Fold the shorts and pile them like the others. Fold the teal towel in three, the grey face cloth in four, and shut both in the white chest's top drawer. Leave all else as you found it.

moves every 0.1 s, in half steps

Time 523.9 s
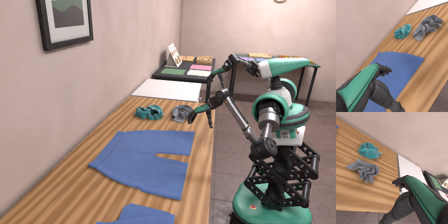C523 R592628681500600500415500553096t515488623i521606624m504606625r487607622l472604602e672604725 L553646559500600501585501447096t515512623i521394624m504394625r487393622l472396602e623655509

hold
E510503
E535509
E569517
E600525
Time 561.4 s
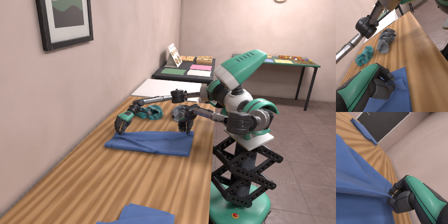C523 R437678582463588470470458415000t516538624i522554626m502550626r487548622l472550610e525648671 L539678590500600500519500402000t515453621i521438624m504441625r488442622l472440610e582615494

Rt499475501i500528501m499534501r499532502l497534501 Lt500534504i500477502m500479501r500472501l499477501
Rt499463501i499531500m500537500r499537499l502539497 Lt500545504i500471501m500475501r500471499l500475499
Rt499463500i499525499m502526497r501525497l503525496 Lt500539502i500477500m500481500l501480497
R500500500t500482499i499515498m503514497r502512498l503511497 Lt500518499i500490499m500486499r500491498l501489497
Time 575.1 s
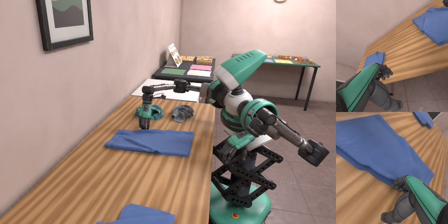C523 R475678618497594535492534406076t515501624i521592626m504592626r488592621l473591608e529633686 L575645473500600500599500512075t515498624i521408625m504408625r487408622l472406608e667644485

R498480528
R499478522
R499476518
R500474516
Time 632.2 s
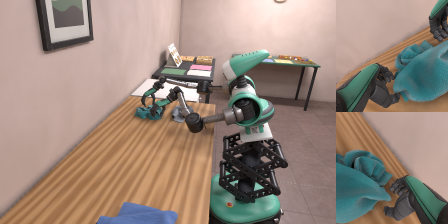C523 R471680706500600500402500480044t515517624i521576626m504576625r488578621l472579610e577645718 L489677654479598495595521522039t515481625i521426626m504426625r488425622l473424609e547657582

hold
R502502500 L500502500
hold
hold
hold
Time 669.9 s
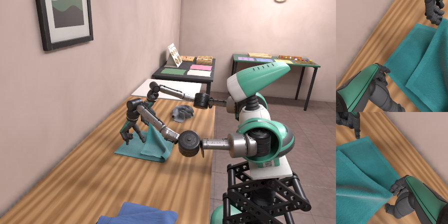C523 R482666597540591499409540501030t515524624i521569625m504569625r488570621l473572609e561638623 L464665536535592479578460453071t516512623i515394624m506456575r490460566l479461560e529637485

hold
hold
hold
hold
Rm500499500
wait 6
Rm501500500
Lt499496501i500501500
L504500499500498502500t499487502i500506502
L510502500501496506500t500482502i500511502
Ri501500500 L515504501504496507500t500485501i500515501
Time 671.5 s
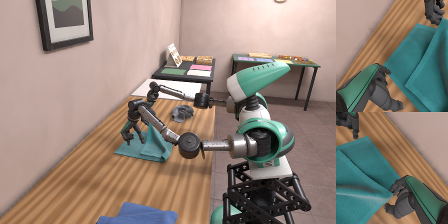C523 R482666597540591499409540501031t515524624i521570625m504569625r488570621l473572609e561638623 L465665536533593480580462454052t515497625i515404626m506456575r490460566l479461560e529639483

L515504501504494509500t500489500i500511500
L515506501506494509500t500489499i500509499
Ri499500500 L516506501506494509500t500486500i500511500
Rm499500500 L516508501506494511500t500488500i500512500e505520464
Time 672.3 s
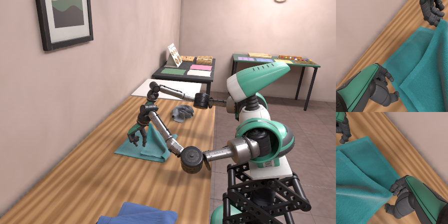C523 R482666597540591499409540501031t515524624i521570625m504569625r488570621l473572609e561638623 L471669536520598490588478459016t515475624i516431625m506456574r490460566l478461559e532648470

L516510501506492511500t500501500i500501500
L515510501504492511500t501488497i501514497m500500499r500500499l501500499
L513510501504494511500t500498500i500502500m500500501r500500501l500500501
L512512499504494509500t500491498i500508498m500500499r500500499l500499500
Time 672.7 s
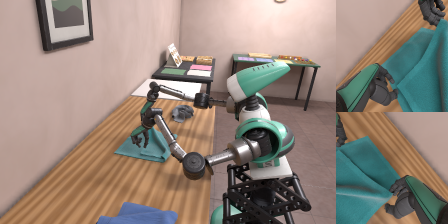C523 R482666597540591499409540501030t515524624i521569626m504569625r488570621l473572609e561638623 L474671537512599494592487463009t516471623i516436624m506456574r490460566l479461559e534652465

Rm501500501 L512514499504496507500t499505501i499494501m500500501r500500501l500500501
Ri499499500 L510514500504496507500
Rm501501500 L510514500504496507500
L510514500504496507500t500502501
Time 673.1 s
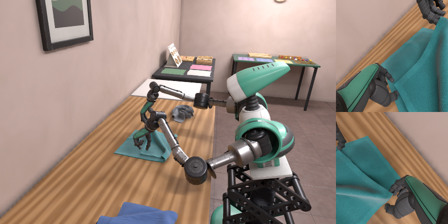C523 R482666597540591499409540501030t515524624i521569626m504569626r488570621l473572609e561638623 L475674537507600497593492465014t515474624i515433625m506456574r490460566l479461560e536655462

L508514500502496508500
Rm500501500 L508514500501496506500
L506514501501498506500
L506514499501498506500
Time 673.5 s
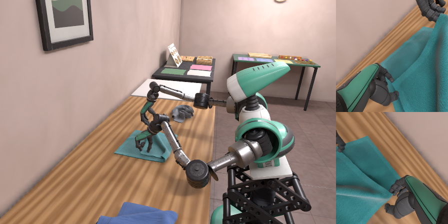C523 R482666597540591499409540501030t515524624i521569626m504569625r488570621l473572609e561638623 L477677537502600499594497467015t515474624i515433625m506456575r490460566l479461560e537658460

Ri500500499 L506514499503498505500
Rm500501500 L504508499503498503500
L502504500500498502500
Ri500499500
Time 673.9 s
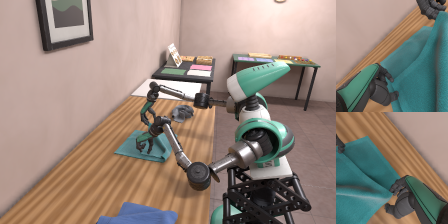C523 R482666597540591499409540501031t515524624i521570625m504570625r488570621l473572609e561638623 L477679537500600500595500469015t515474624i515433625m506456575r490460566l479461560e539659458

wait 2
Ri500499500
hold
L500500500
L500502500
L500504500
hold
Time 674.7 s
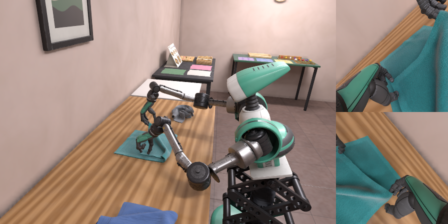C523 R482666597540591499409540501031t515524624i521569625m504570625r488570621l473572609e561638623 L477680537500600500595499469015t515474624i515433625m506456575r490460566l479461560e539659458

L502502500
L502502500
L500504500
L500504500
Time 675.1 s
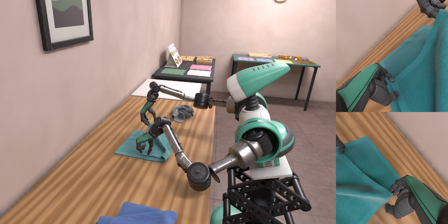C523 R482666597540591499409540501031t515524624i521569625m504570625r488570621l473572609e561638623 L477680537500600500595500469015t515474624i515433625m506456575r490460566l479461560e539660458

L500504500
Ri500499501
L500502500
L502502500
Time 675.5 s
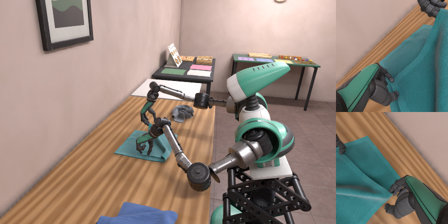C523 R482666597540591499409540501031t515524624i521569626m504570625r488570621l473572609e561638623 L477681537500600500595500469015t515474624i515433625m506456575r490460566l479461560e539660458

Rm499500500 L502502500
Ri500499499
Li499500501
hold
Ri500501500m501500500
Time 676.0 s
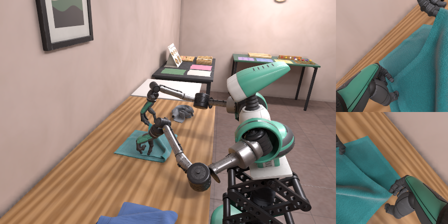C523 R482666597540591499409540501030t515524624i521568625m503570625r488570621l473572609e561638623 L477681537500600500595500469015t515474624i515432626m506456574r490460566l479461560e539660458

L500504500
L500506500
Li500499500
Ri500501500 Lt501500500
Rm500499500
L500504500
Li500499500
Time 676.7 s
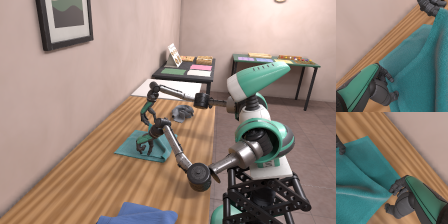C523 R482666597540591499409540501031t515524624i521569625m504570625r488570621l473572609e561638623 L477681537500600500595500469014t515474624i515433626m506456574r490460566l479461560e539660458

hold
hold
Ri499501500 L500504500
Li499498500
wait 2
Lt501496500i500503500
Lt500495500i500504500
Lt500495500i500505500
Ri501500500 Lt500495500i501505500
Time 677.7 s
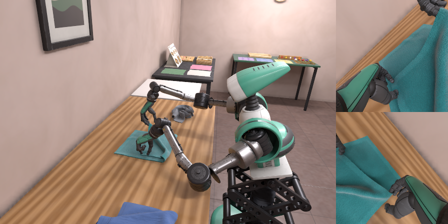C523 R482666597540591499409540501031t515524624i520570625m504569625r488570621l473572609e561638623 L477681537500600500595500469010t515471625i515436626m506456574r490460566l479461560e539660458

Lt500495500i501506500
Lt500495500i501506500
Rm500500499 Lt500494500i500507500
Lt500493499i501508499
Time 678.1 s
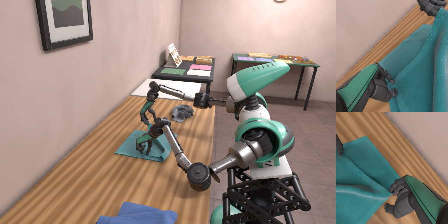C523 R482666597540591499409540501030t515524624i521569625m504569625r488570621l473572609e561638623 L477681537500600500595500469005t515468625i515439627m506456574r490460566l479461560e539660458

Rm500501500 Lt500492499i501509499
Rm500500501 Lt500494498i501507498
Lt502480493i504520492m500500498r500499498l500500498
Lt504467485i507532483m500500497r500500497l501500497
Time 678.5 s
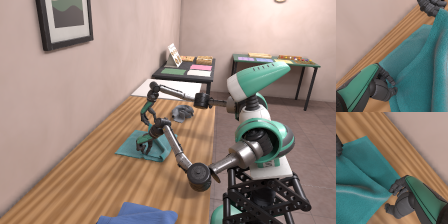C523 R482666597540591499409540501031t515524624i521570625m504569626r488570621l473572609e561638623 L477681537500600500595500469000t516462624i518446625m506456573r490460565l478461559e539660458

Ri499500500 Lt505462480i507536478m500500497r500500497
Lt504464481i506535479m500500497r500500497l501499497
Lm500500497r500500497
Ri500499500 L500504498m500500497r500500497l500500498
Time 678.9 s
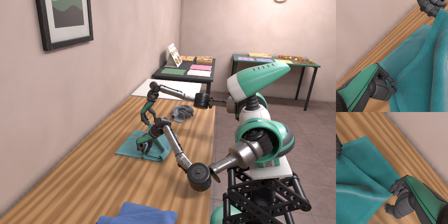C523 R482666597540591499409540501031t515524624i521570625m504569626r488570621l473572609e561638623 L477681537500600500595500469000t515461624i516447625m506456569r490460561l479460555e539660458

Lm500500497r500500497l500500498
Rm500500499 Lt505464481m500500497l500500498
Lm500500497r500499497l500499498
Lm500500497l500499498
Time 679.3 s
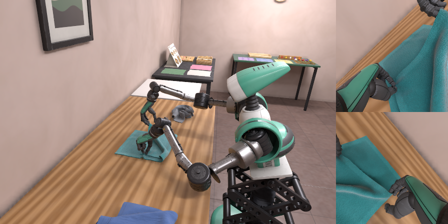C523 R482666597540591499409540501030t515524624i521569625m504569625r488570621l473572609e561638623 L477681537500600500595500469000t515461624i516447625m506456566r490459558l479460553e539660458

Rm500501500 Li508535478m500500497
Lm500499498r499499499l500499499
Ll500499499
Lr500499499
Rm500500501 Lr500499499
hold
Lr500499499
Rt500501500i500499500m500499500r500499500l500499500
R502500500t500505500i500495500m500494500r500495500l500495500 L500500498
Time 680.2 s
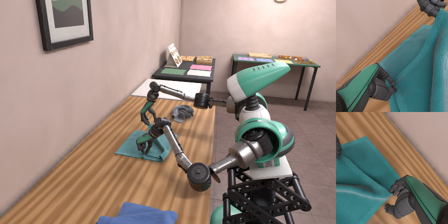C523 R482666597540591499409540501030t515524624i521569625m504569626r488569621l473572609e561638623 L477681537500600500595500469000t515461624i516447625m506455563r490457556l478458551e539660458

R507500496 L502494498
R511500496t500505500i500495500m500494500r500495500l500495500 L502486498
R515498495t500504500i500495500m500494500r500495500l500495500 L504480499
R517498494501500504500t500504500i500495500m500494500r500495500l500495500 L504478499500504498500
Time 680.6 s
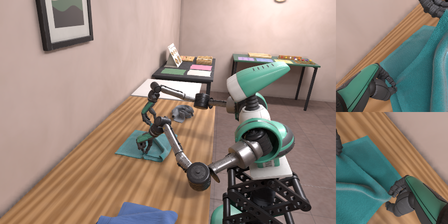C523 R484666596540592499408540501017t515530624i521562625m504562626r488563621l473565609e562639625 L477679537500600499595499469000t515461624i516447625m506455563r490457556l478458551e539659458

R519500494502500508500t500504500i500495500m500494499r500495500l500495500 L506476501499506494500
R519502494500500510500t500504500i500495500m500494499r500495500l500495500e518512529 L506476499498508492500
R521504493500498510500t500504500i500495500m500494500r500495500l500495500 L508476498496508493500
R521504493500498508500t500504500i500495500m500495500r500495500l500495500 L507478496496508493500
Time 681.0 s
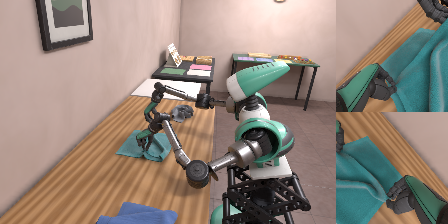C523 R487666595534594499406534501005t515535624i521556626m504555625r488556622l472559609e565642630 L479674536505600498593495464000t515461624i516447625m506455563r490457556l478458551e537657459

R523504493500498508500t500505500i500495500m500494500r500495500l500495500 L510480498496508493500
R521504493500500508500t500505500i500494500m500494500r500495500l500495500 L509482496499506494500
R521506493502500508500t500506500i500494499m500495500r500495500l500495500 L509484496499506494500
R515504495501500506500t500507499i500494498r500495500l500495500 L507488496
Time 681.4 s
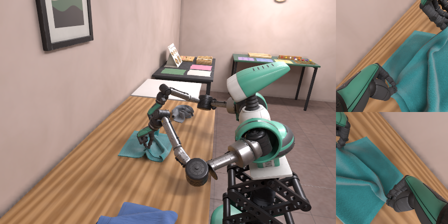C523 R491668593529596500404529501000t515537626i521552626m503549626r488550622l472552609e569645634 L481671536509600496591490460000t515461624i516447625m506455563r490457556l478458551e536655460

Rt500508499m501497499
Rt501521492i498487495m501494497
Rt503533484i497480491m501491495
Rt505539478i497475488m501490494
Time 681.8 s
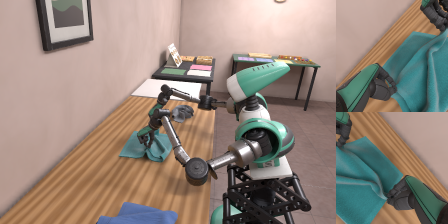C523 R492668593528596500404528501000t515542625i521553626m504543624r488547622l472549609e570645635 L481670536510599496591489459000t515461624i516447625m506455563r490457556l478458551e536655460

Rt506536479
hold
hold
R497506503499500504500 L498508500500498502500
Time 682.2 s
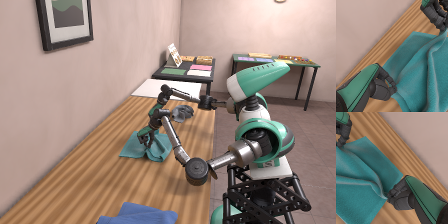C523 R492668593528596500404528501000t515543624i522553626m505543624r488547622l472549609e570645635 L481670536510599496591489459000t515461624i516447625m506455563r490457556l478458551e536655460

R495512503499502506500 L495516503501496506500
R493518506500502508500i497474488 L493524504502492508500
R493520506500502510500 L492526502504492507500
R493522506501502512500 L492526502504492507500
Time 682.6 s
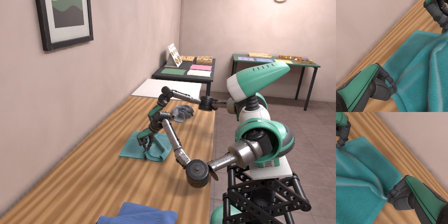C523 R491671594522597500403522502000t515543624i522553626m505542623r488547622l472549609e572648636 L480674536506600498593494463000t515461624i516447625m506455563r490457556l478458551e537657459

R493520504501504512500t505535480 L493526504504492507500
R491520506500504510500 L493524504502492508500
R493518506500502508500 L495522503502494508500
R497510503499500506500 L496514501
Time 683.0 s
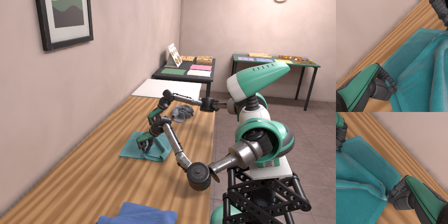C523 R489675595515599500401515503000t515543624i522553626m505543623r488547622l472549609e574650638 L478679537501600499595499468000t515461624i516447625m506455563r490457556l478458551e539660458

hold
hold
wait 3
Rt505534481i497475488 Li508535479
Rt503522489i498484493m500502499r499506501l499505501 Lt503475488i505524487m500500502r500501502l500501501
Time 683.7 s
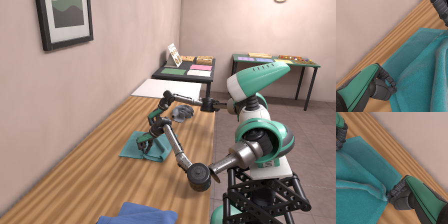C523 R489676595514599499401514503000t515544624i522553626m505543623r488547622l472549609e575651639 L478680537500600500595500468000t515461624i516447625m506455563r490457556l478458551e539660458

Rt501498498i499502498m499516501r499513501l498514501 Lt501497497i501502497m500502506r500502506l501502506
Rt500483501i499514500m499522503r499521500l500521500 Lt500513500i499486500m500501507r500503507l501502505
Rt500479501i499516499m499525504r500518500l501515499 Lt500516501i498483501m500500504r500501507l501501506
Rt501478501i498515498m500518501r501510499l501508499 Lt500517501i498484501m500500502
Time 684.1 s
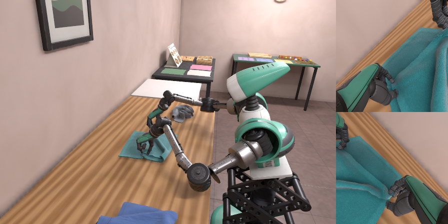C523 R488676595514599499401514503025t515527624i522567626m504567626r487569622l472569609e575651639 L478680537500600500595500468013t515473624i515433626m506456570r490460564l479461558e539661458

Rt500492500i499510498m500512499l501504499 Lt500507501i499494500m500500502r500500502l500500502
Rt500499500 Lt500501500m500500502r500500502l500500502
R500500500 Lt500498500i500501500m500500502r500500501l500500501
Rt500502500i499499500m500501500 Lm500500502
Ri499497500m500499500 Lt500498500m500500502
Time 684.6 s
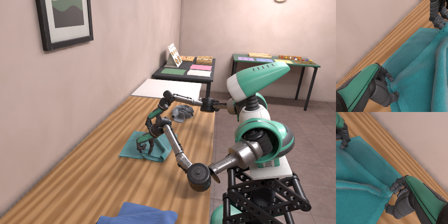C523 R488676595514599499401514503036t515524624i520575624m504575625r487570621l472572609e575651639 L478680537500600500595500468018t515476624i515430625m506456573r490460566l479461560e539661458

Ri500496501m500497500 Lt501494499i501505499m500500501r500500499l500500499
Ri500496501m500497500 Lt501490498i501509498m500500497r500500497l500500497
Ri500496500m500497500 Ll501500497
Ri500496500 Lt500496499i500504499m500500497r500500497
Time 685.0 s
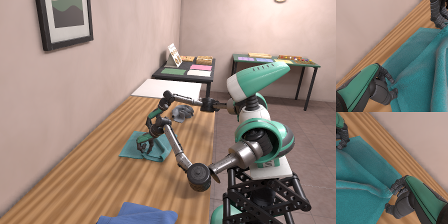C523 R488676595514599499401514503031t515524624i521571625m504571625r487570621l472572609e575651638 L478680537500600500595500468005t516467623i516437624m506457570r490460563l479461557e539661458

Rm500498500 Lt500500501i500500501m500500497r500500497l501499498
Lt499502501i499498501m500500497r500500497l500500498
Rm501499501 Lr500499498l500499498
Rm501500501 Lm500500501r499499500l500499500
Lm500500502r499499501l500500501
Rt500499501i500503501m500500499 Lm500500503r500500502l500501502
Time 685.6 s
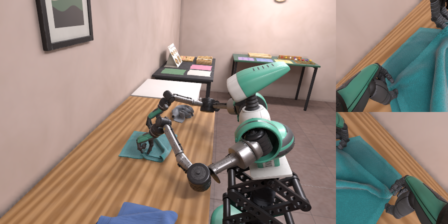C523 R488676595514599499401514503030t515524624i521568625m504569625r487570621l472572609e575651638 L478680537500600500595500468008t515469624i515436625m507457569r490459561l479460555e539661458

Rt499492502i499512502m500492494r500495498l500499500 Lr500500502l500501502
Rt499479502i497524502m501481478r501479485l503486496
Rt500470499i495528499m502475461r502473467l507469480 Lm500500501r500500501
Rt501473497i496524496m501485460r502478454l506470462
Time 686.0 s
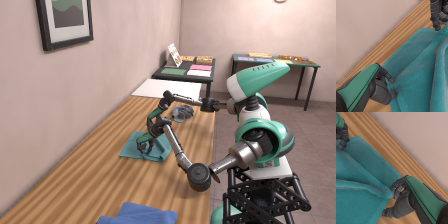C523 R488676595514599499401514503051t514504626i518592627m505549601r489548604l476554602e575651638 L478680537500600500595500468008t515469624i515435625m507457570r490459563l478461557e539661458

Rm500494477r501493465l503485461
Rt500493498i499506498m501500489r501499481
Rl500500491
Rm501500497r500500498l501500498
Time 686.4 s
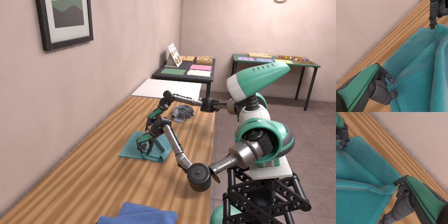C523 R488676595514599499401514503071t515488623i516605624m506544576r490540568l479539564e575651639 L478680537500600500595500468008t515469624i515435625m507457571r490459563l478461557e539661458

R500492500t500509501i500495501r500500498l500500496 L500494500
R500482502t500511501i500489501 L500484500t500501500m500500501r500500501l501500501
R500474502t500512501i500488501 L500474500i500499501
R502472502t500512500i500487500 L500470500
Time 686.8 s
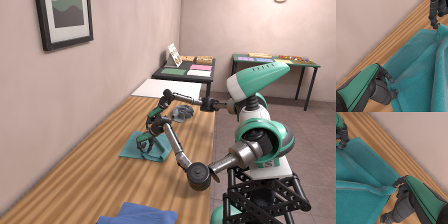C523 R488673596514599499401514503055t515499624i516595625m507543575r490540566l478539560e574650638 L477678537500600500595500468009t515470624i515435625m507457571r490459564l479461558e538660458

R502474502t500513500i500487500 L500472500t500505501i500497501m499500502r500500502l500500502
R500476502501502504500t500512500i500487500 L498474500t500506501i500497500
R497480503499502506500t500512500i500487500 L494474501m500500502
R493480504500502508500t500511500i500488500 L490474500t500502500m500499501
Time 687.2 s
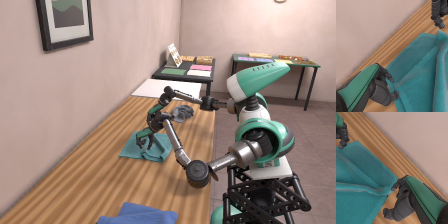C523 R488669596512599499401512504032t515514625i516578625m507543575r490540566l478539560e574648639 L477672537500600500595500468016t515475625i515432626m506457573r490459566l479461560e537657460

R487482507500504508500t500509500i500495500 L484476501500502500500
R483484508502504510500t500507500i500496500 L478478501e490480508
R479488509502502510500t500502500i499497500e498490502 L472480502500502500500
R479490507500502508500t500502500i500497500 L469484500500502500500
